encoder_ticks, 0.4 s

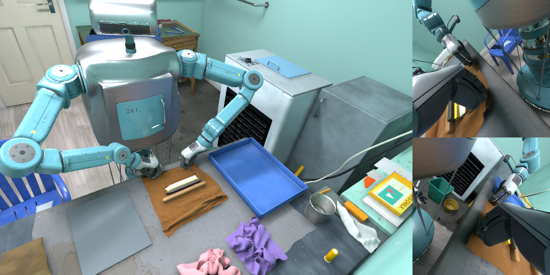R joints 82 38 -118 128 35 -34 29, 284 -36 14, 1 4 -100, 11 99 4, 0, tips 16 49 119, 21 56 124, 4 53 122. L joints 83 58 -116 126 76 -28 -27, 300 140 14, 1 -3 -100, 3 100 -3, 0, tips 17 -46 120, 21 -55 124, 5 -55 123. Torso joints 298. Base. Camera 945 -253 814, -62 46 -64, 53 84 9
2976,2480,704,3509,2447,1665,2376,0,16,49,119,21,56,124,4,53,122,2988,2711,724,3486,2911,1727,1737,0,17,-46,120,21,-55,124,5,-55,123,298,0,0,2048

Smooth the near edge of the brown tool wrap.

2973,2472,706,3504,2447,1664,2378,0,18,65,111,20,39,116,4,48,120,2985,2707,726,3486,2902,1727,1747,0,19,-65,111,20,-38,117,5,-49,121,298,0,0,2048
